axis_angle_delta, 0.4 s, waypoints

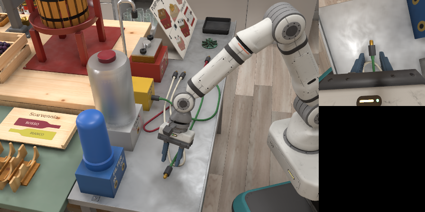R 604 49 892, 29 25 -92, 80 -60 9, 38. Base. Camera 773 873 1846, -13 -75 -65, -97 22 -6

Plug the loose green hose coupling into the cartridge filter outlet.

position: 1.2 0.8 -3.2
base: -0.1 0.0 0.0
